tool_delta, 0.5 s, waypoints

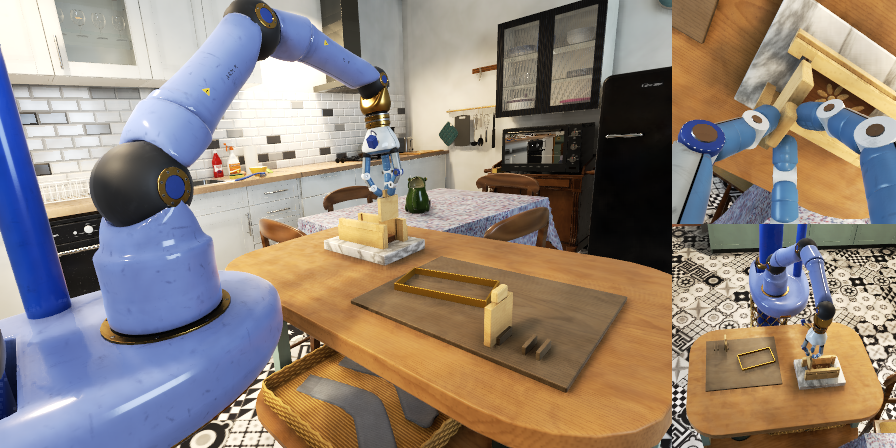R 114 133 870, 8 99 -8, -67 11 74, 14, tips 0 -12 148, 15 9 147, -14 9 147. Base. Camera 299, -2 23 97, 100 8 0

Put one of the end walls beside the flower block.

R501501513501501500486t500512494i496490496m504490496 B500500500
